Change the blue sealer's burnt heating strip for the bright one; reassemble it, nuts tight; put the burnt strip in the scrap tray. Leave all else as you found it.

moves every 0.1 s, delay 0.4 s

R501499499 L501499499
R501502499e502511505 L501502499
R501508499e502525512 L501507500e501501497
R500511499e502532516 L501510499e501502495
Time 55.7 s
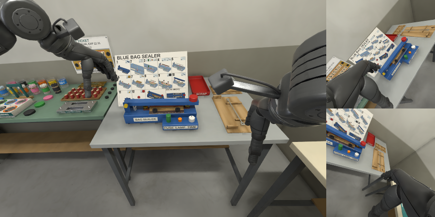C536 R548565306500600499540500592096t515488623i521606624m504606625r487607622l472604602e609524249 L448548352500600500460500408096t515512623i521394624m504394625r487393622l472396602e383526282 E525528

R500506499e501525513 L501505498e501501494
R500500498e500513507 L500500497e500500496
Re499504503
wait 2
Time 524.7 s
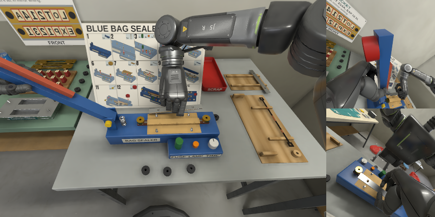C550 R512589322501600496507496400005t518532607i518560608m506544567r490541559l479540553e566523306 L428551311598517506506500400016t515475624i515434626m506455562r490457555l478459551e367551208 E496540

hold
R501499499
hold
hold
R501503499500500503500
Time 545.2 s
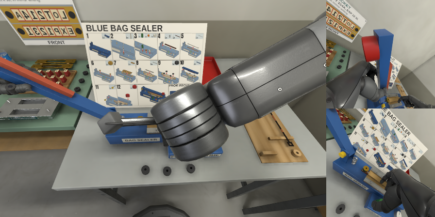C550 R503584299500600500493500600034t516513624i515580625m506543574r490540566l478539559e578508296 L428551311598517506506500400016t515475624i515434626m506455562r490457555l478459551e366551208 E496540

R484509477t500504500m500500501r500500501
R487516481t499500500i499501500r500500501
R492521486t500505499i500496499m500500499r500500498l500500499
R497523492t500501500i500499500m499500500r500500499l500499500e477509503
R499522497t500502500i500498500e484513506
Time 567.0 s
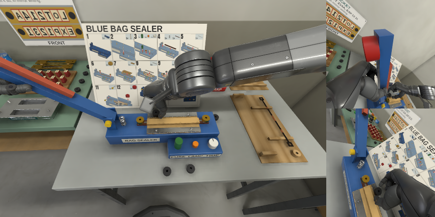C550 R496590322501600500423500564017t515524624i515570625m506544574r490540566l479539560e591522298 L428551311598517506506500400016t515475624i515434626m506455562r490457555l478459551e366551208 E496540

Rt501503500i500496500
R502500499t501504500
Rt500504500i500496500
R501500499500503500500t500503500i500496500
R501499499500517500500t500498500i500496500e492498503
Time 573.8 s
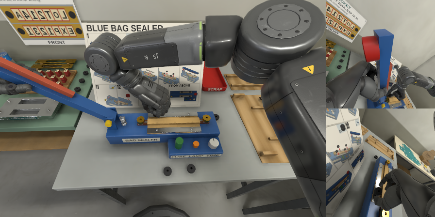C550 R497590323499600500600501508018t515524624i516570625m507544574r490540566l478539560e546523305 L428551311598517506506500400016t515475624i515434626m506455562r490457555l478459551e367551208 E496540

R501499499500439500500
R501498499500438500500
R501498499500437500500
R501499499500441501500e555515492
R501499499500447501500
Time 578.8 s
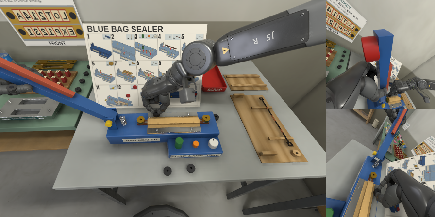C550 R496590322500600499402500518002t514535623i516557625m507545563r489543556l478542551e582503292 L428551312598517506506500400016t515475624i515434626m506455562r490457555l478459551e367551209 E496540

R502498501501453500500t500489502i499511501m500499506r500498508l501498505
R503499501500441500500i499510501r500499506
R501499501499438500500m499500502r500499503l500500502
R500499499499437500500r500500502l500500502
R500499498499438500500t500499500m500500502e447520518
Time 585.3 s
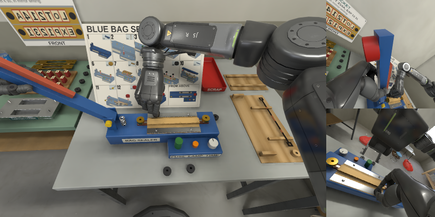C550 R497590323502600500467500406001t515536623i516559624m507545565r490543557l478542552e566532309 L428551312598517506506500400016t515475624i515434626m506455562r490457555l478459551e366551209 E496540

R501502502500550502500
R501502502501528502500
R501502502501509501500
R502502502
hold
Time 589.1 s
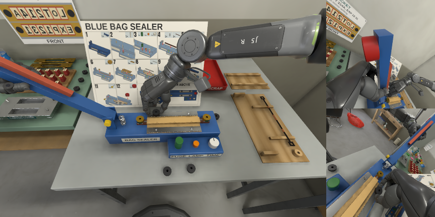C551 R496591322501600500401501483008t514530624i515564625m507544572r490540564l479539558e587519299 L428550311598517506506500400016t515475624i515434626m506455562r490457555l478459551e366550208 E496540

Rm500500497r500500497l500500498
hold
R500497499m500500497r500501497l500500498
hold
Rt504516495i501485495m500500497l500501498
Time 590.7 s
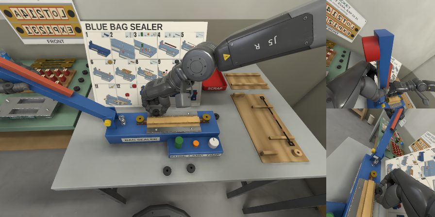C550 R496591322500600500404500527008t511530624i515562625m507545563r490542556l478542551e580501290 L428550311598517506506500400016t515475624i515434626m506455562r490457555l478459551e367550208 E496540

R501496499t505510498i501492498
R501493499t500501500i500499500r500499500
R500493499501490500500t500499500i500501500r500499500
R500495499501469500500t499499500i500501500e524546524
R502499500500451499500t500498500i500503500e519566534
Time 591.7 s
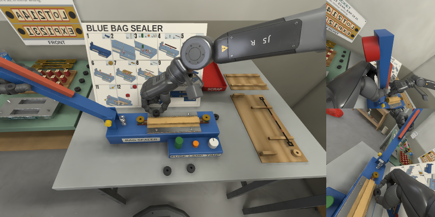C550 R496590323501600501402501480012t512527624i516565625m507545563r490542556l478542550e586522301 L428551311598517506506500400016t515475624i515434626m506455562r490457555l478459551e366551208 E496540

Ri500501500m500500506
R501501500t501500500m499500506l501499503
Rm499500502r500500502l500500502
Rm500500502r500500502
Rr500500502l500500502
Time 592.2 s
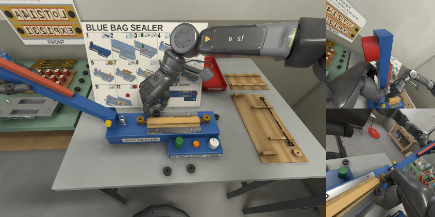C550 R496591322500600500417500445017t514524624i515569625m507543569r490541560l478540554e582528304 L428551311598517506506500400016t515475624i515434626m506455562r490457555l478459551e366551208 E496540

Rt501504500i500496500r500500503l501500503
hold
Rt501504500i500496500
Rt500504500i500495500
R501499499500509500500
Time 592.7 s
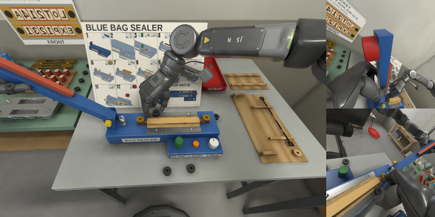C550 R496591322500600500416500445017t514524624i516569625m507543573r490541564l478539558e582528304 L428551311598517506506500400016t515475624i515434626m506455562r490457555l478459551e366550208 E496540

R501499499500531500500t500499500i500498500
R501498499500542501500t501505498i500495498r500500499l500500499
R502498498500528501500t502512497i501489496m500500497r500500497l500500497
R501498499t503518495i503483494
Rm500500497r500500497l501501497
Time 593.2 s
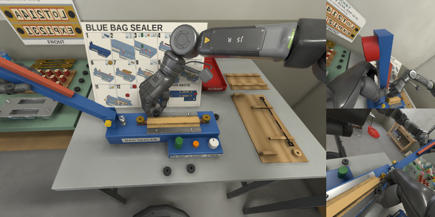C550 R496591322501600500414500449010t515529624i516564626m507543574r490541566l479539560e583527304 L428551311598517506506500400016t515475624i515434626m506455562r490457555l478459551e366550208 E496540

Rm500500497r500500497l501501498
R501498498501508500500i502484495m500500497l501501498
R500499498501528500500t501517495m500500497r500500497l500500498e489460483
R500498498500541500500m500500497l500500498
R501498498500530501500
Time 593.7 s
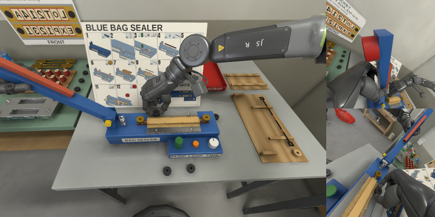C550 R496591322500600500401500486009t516529624i516563625m507543571r490541563l479540556e588519299 L428551311598517506506500400016t515475624i515434626m506455562r490457555l478459551e366550208 E496540

Rt507516495m500500497r500501497l500501498
hold
Rt510517495i501486495m500501498l500501498
R501498500
Rt509516496i501487496m500501499r500501499
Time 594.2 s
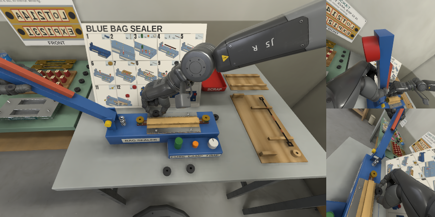C550 R496592322501600500404501527008t510530624i517562625m507544566r490541560l479540553e580502291 L428551311598517506506500400016t515475624i515434626m506455562r490457555l478459551e366551208 E496540

R501496499t504508498i501493498
R501494499t499500500i501500500m500499501r500500501l500500501
R500493499500487500500t499499500i500501500m500499501r500499501
R500495499501466500500t499498500i500501500
R503499501500450499500t500498500i500503500
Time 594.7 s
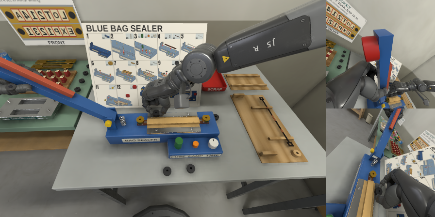C550 R496592322500600500404500528008t512530624i516562625m507545564r490542557l478542551e580501291 L428551311598517506506500400016t515475624i515434626m506455562r490457555l478459551e366551208 E496540

R503500501500443499500t500497500i500504500
R501500499499451500500t500497500i500503500
R500502498499473501500i500502500
R501503498t502498500i499502500m500500504r500500502l501498502
R502502498t503499500i499502500m500500506l500499502
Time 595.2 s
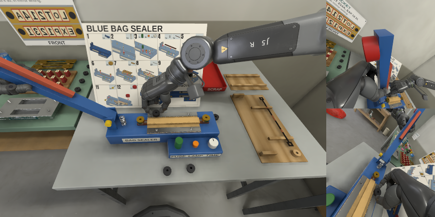C550 R496590323501600501403501477012t511527624i517565625m507544564r490541558l478542552e586524302 L428551311598517506506500400016t515475624i515434626m506455562r490457555l478459551e366551208 E496540

R502502499t503499500m500500506r500499506l501497504
Ri499501500m499500506l500499505
Rt501500500r500499504
R501498499501500500500r500500502l500501503
R501498499r500500502
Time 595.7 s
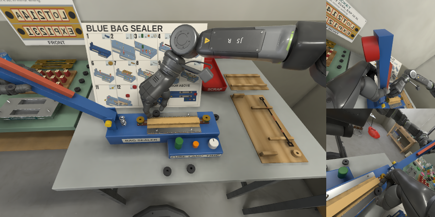C550 R496591322500600500416500445017t512524624i516569625m507544568r490541559l478540554e583529304 L428551311598517506506500400016t515475624i515434626m506455562r490457555l478459551e366551208 E496540

Rm500500501l501500501
Rt501504501i500495500
hold
Rt501504500i500495500
Rt500505500i500495500
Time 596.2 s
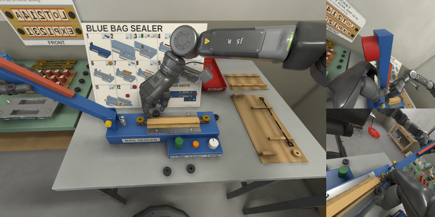C550 R496591322500600501416500445017t514524624i515570625m506543573r490540565l478539559e583529304 L428551311598517506506500400016t515475624i515434626m506455562r490457555l478459551e366551208 E496540

R501499499500511500500t500505500i500495500
R501499499500533500500t500501500i500498500e515476486 Le500500499
R501499499500541501500t501507498i501493498m500500499r500500499l500500499
R502498498500526501500t503513496i502487496m500500497r500500497l500500497
Rt504518494i503482494
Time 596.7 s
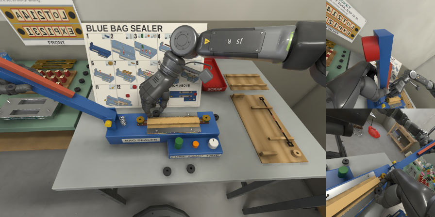C550 R496592322500600500416500446010t515529625i515564626m506543574r490540566l479539560e584528304 L428551311598517506506500400016t515475624i515434626m506455562r490457555l478459551e366551208 E496540

R501499499500501500500i502483494m500500497r500500497l501500497
Rt505519495i502482494m500500497r500500497l501501498
Rt506518495m500500497l501501498
R501498498500509500500m500500497r500500497l500500498
R500498498500529500500
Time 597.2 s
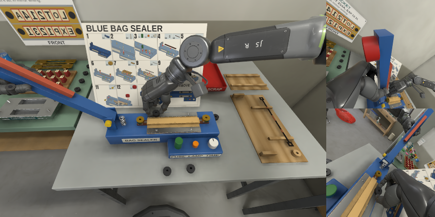C550 R496592323500600500401500486008t512530624i516563626m506543572r490540563l479539557e588520299 L428551311598517506506500400016t515475624i515434626m506455562r490457555l478459551e366551208 E496540

R500498497500540500500m500500497r500500497l500500498
R501498497500529501500
Rt509519494m500500497r499501498l500501498
hold
hold
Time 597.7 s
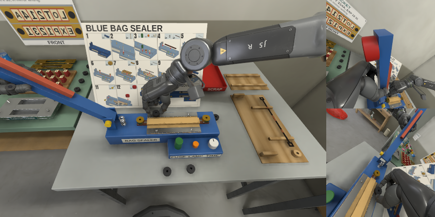C550 R496592322501600500401501511008t511530624i515562625m506544567r491540559l479540554e583506293 L428551311598517506506500400016t515475624i515434626m506455562r490457555l478459551e366550208 E496540

Rm500501498r500502499l500501499
hold
hold
Rt506511497i501490497
R501498499500501500500t501502500i500498500m500500501r500499500
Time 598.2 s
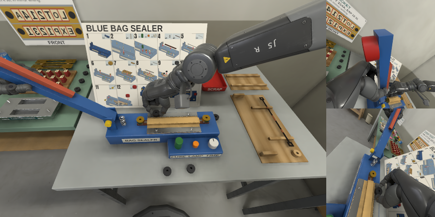C550 R496592322500600500404500528008t512530624i516562625m506544564r490541557l479541552e581502291 L428551311598517506506500400016t515475624i515434626m506455562r490457555l478459551e366551208 E496540

Rt500499500i500501500
R501497499500499500500t500499500i500501500
R501488497500493500500t501498500i500502500
R502479494501485500500t501498500i500502500
R505479486501469500500t502494500i500507500m500499503r500499502l500499501
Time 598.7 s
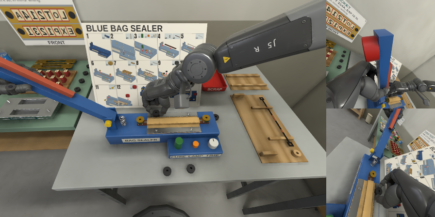C550 R496592322500600500404500529010t511529624i515563626m506545563r490542556l478542551e580502291 L428551311598517506506500400016t515475624i515434626m506455562r490457555l478459551e366551208 E496540

R507486478500453499500t502495500m500499505r500499506l501498505
R509493472499446499500t502497500m500500506r500499505l500499504
R509496469499444500500m500500506l500499503
R508498466499443500500t501500500m500500505r500500502l500500502
R508499466500443500500t501500500m500500502r500500502
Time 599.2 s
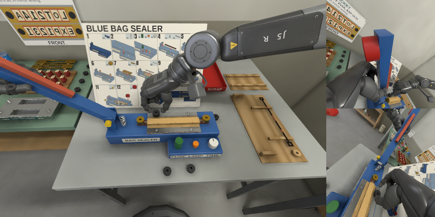C550 R497584317501600501401501487018t513523624i516570626m506544566r490540558l478540553e590515295 L428551311598517506506500400016t515475624i515434626m506455562r490457555l478459551e366551208 E496540

R508500466500444500500m500500502r500500502
R509501466499443499500m500500502r500500502l500500502e467504512
R509501467499444498500r500500502
R508502467500443499500r500500502
R508508468500443499500l501500501
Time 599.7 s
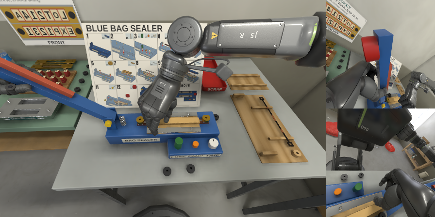C550 R501583302500600501450501413020t515523624i516572626m506544572r490540563l478540557e585526302 L428551311598517506506500400016t515475624i515434626m506455562r490457555l478459551e366551208 E496540

R508514471500443499500
R506520479500444499500e462507505
R504525487500447499500l500500501e461497500
R502528494500466499500e471498499
R501527498500487500500
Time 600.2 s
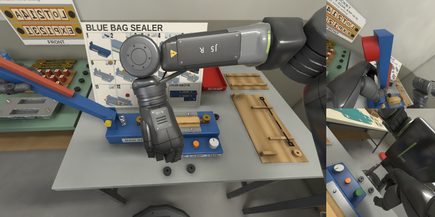C550 R506585286500600500547500412020t515523624i516572626m506543574r490540566l479540559e568528307 L428551311598517506506500400016t515475624i515434626m506455562r490457555l478459551e367550208 E496540

R502521499
R502512499
R501505499500500500500
hold
hold
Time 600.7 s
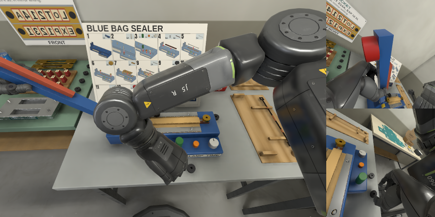C550 R507600282500600500589500455020t515523624i516572626m506543574r490540566l479540560e554531309 L428551311598517506506500400016t515475624i515434626m506455562r490457555l478459551e367551208 E496540

hold
hold
hold
hold
hold
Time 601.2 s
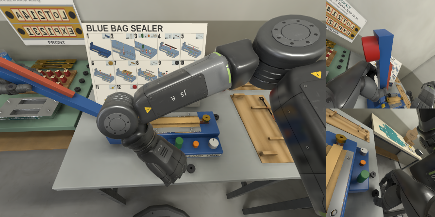C550 R507601282500600500589500455020t515523624i516572626m506543574r490540566l479540560e553532309 L428551311598517506506500400016t515475624i515434626m506455562r490457555l478459551e367551208 E496540

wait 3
R499506498
R498511496
R499513496
R500512497
R501507499
hold
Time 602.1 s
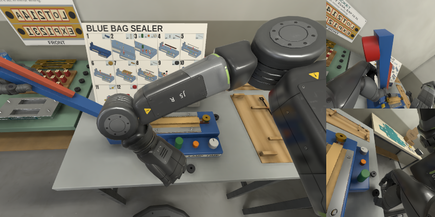C550 R506604281501600500589500455020t515523624i516572626m506543574r490540566l479540560e552534309 L428551311598517506506500400016t515475624i515434626m506455562r490457555l478459551e367551208 E496540

hold
R501499499
Rt500503500i499496500
Rt500505500i499493500
Rt500505500
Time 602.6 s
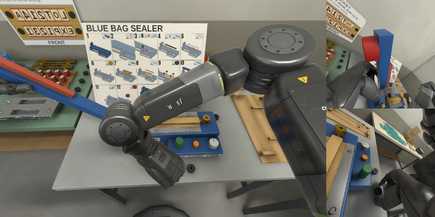C550 R506607281500600500589500455020t515523624i516572626m506543574r490540566l479540560e551536309 L428551311598517506506500400016t515475624i515434626m506455562r490457555l478459551e367551208 E496540

Rt500505500i500492499
Rt500504500i501492500
Rt500502499i500496499
Rt501506498i501493498m500500499r500501499l500500499
Rt501511497i502489496m500500497r500500497l500500497
Rt501513497l501500497
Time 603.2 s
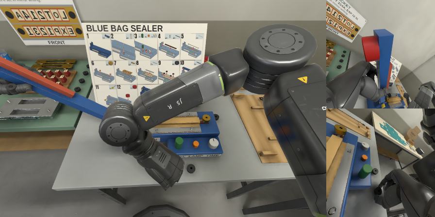C550 R506607281500600500589500455011t515527625i515564626m506543574r490540566l479540560e551536309 L428551311598517506506500400016t515475624i515434626m506455562r490457555l478459551e367551208 E496540

R501497499t501513497i502489497m500500497r500500497
R501486499t501511497i501491497m500500497r500500497l501501498
R501473499500498500500t501507498i501494498m500500497l500500498
R501463500501489500500t501506499i501495499m500500497r500500497l500500498
R500461501500477500500m500500497r499501498l500500498e491465489
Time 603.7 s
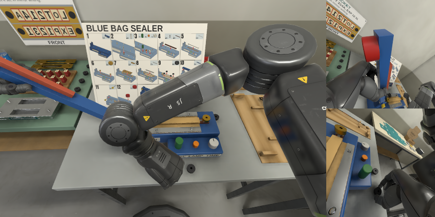C550 R506607281500600500589500455010t515528624i515562626m506544572r490540563l479540557e551536309 L428551311598517506506500400016t515475624i515434626m506455562r490457555l478459551e367551208 E496540

R498466505500462500500t500506499i500493498e484447479
R497472509500451500500i500493498r499502499l500501499e484441472
R496479514501446500500r500501500e491451473
R495485519500446500500t500507498i501493498e501463477
R494490523500445500500t500508498i501492498m500500499r500501499e511479487
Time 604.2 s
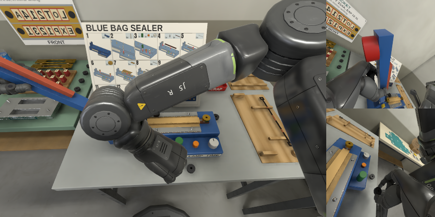C550 R506590282500600500599500485011t515528624i515563626m507544567r490541559l479540554e549520304 L428551311598517506506500400016t515475624i515434626m506455562r490457555l478459551e367550208 E496540

R494494525500445500500t501510498i502491498m500501498l500500499e522493497
R493498525501445500500t501511497i502490497r500501498e531505505
R493499525501445500500t501512497i502489496m500501498r500501498l500501498e541515510
R493500523500445500500i501488496m500500498
R494501521500446500500
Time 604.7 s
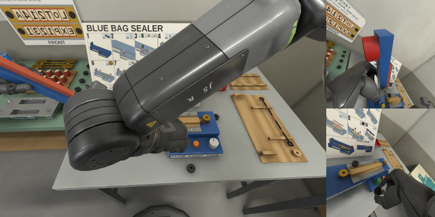C550 R502584293500600500568500574011t515528624i515563626m507544566r490542558l478541553e553504296 L428551311598517506506500400016t515475624i515434626m506455562r490457555l478459551e367551209 E496540

R495502518501446501500
R496503515501446501500
R498505509500448500500e549528495
R500507505500451500500e541524493
R501507502500466501500
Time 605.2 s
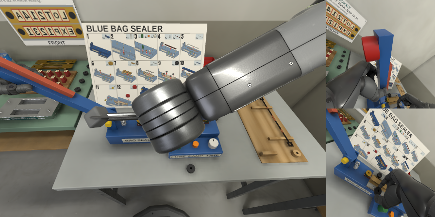C550 R498584305501600500476500597010t515528624i515563625m507545563r490543556l478542551e578514299 L428551312598517506506500400016t515475624i515434626m506455562r490457555l478459551e366551208 E496540

R501507500500485502500
Rt501511497i501489497r500500499
R501502499t501507498i501493498
R501500499t501505499i501495499m500500501r500500501l501499501
Rm500500502r500499502l501499502
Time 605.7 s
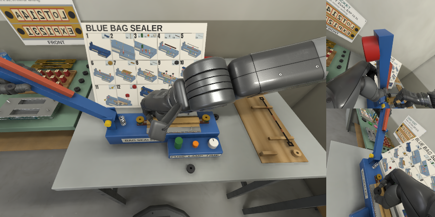C550 R497587308500600501420500560010t515528624i515563625m507545563r490543556l478542551e595524297 L428551311598517506506500400016t515475624i515434626m506455562r490457555l478459551e366551208 E496540

Rm500500503r500499503
hold
hold
R501500500499500500500
R501502501
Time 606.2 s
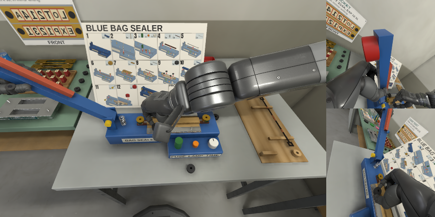C550 R497588307500600501420499560011t516528624i515563626m507545564r490542557l479541552e595525298 L428551311598517506506500400016t515475624i515434626m506455562r490457555l478459551e366551208 E496540

R502503500
R502503499
R501503499
hold
R501501499
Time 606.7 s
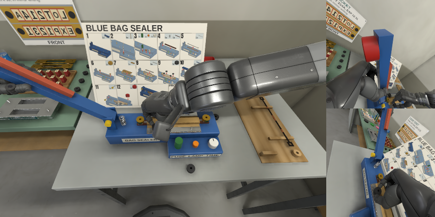C550 R497589308500600500420500560011t516528624i515563626m507545566r490542559l479541553e595525298 L428551311598517506506500400016t515475624i515434626m506455562r490457555l478459551e366551208 E496540

hold
hold
hold
hold
R501500499500519500500e487499507
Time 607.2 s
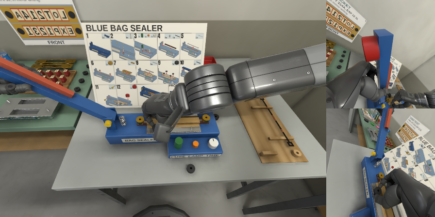C550 R497590308500600500420500560011t515528624i515564626m507545566r490542559l479541553e595526298 L428551311598517506506500400016t515475624i515434626m506455562r490457555l478459551e366551208 E496540

R501500499500539500500
R500499499500552500500i501493498m500499501l500500501
R500499499500559500500t503507499i501492498
R500499500500562500500t503508498i501491498m500500499r500500499l500500499e435484511
R500498500500563499500t504510498i501491498m500501498r500501498
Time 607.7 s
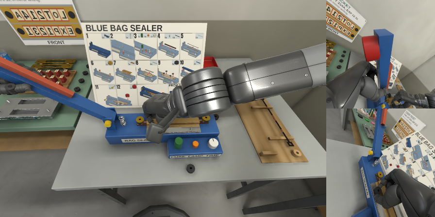C550 R497590308500600499438501578010t514529624i515564626m507545566r490542559l479541553e590525300 L428551311598517506506500400016t515475624i515434626m506455562r490457555l478459551e366551208 E496540

R500499500501563499500t504512497i501490497m500501497l500501498e438493503
R500499500501563499500t504513497i501490497r499501498e443484494
R500499500500563499500e452483490
R500498501500564500500t505512497m500500499l500500499
R500498501501564500500e478517505
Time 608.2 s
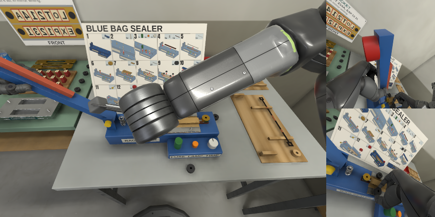C550 R497591308500600499540501592011t514528624i515562625m507545565r490543557l478541552e561520305 L428551312598517506506500400016t515475624i515434626m506455562r490457555l478459551e366551209 E496540

R501499502500564500500e489526510
R502499502500563500500
R502499501500563499500e501506503
R502499501500563499500e507497501
R502498502500564500500
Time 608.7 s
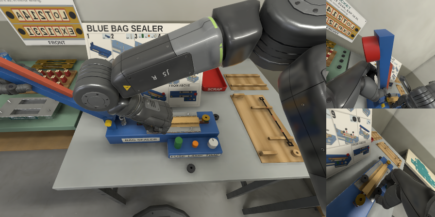C550 R497591308500600500599500515010t513528624i515562626m507545563r489543556l478542551e546518304 L428551312598517506506500400016t515475624i515434626m506455562r490457555l478459551e367551209 E496540

R503498502500564501500
R503499501500563500500t506512497
R503499501500564500500
R503499501500564500500
R504499500500564500500
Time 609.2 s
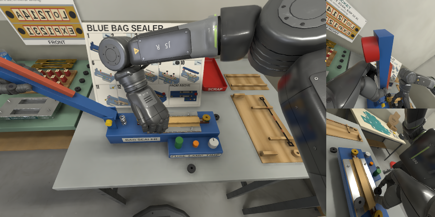C550 R497590307500600500557500418010t514529624i515563626m507545563r489543556l478542551e549522305 L428551311598517506506500400016t515475624i515434626m506455562r490457555l478459551e367551208 E496540

R503498500500564500500
R503498499500564501500
R502498499500563501500e531463470
R502498498500562501500
R501498497500563501500
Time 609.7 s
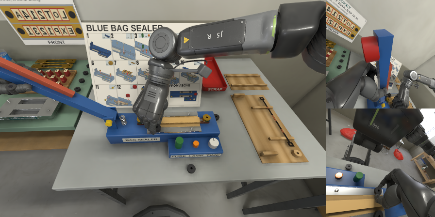C550 R497591308501600500441501419010t515529624i515563626m507545563r489543556l478542551e576519302 L428551311598517506506500400016t515475624i515434626m506455562r490457555l478459551e367550208 E496540

R501498497500550501500
R501498498500526501500
hold
R501498499500501500500
hold
